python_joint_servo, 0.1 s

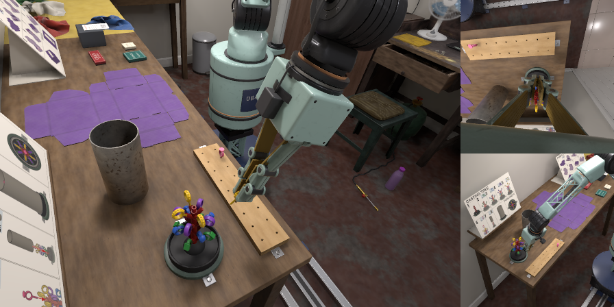R joints 26 38 89 -23 51 -89, 760 -471 173, -7 -31 -95, 98 -22 0, 6. Torso joints 33. Base. Camera 1030 -699 579, -61 42 -67, 49 87 8
arm.servo_j([0.453, 0.668, 1.555, -0.407, 0.885, -1.551])
arm.gripper.move(0.006)
torso.move(0.033)
base.move(0.000, 0.000, 0.000)

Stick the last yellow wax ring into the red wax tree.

arm.servo_j([0.455, 0.639, 1.611, -0.515, 0.814, -1.595])
arm.gripper.move(0.000)
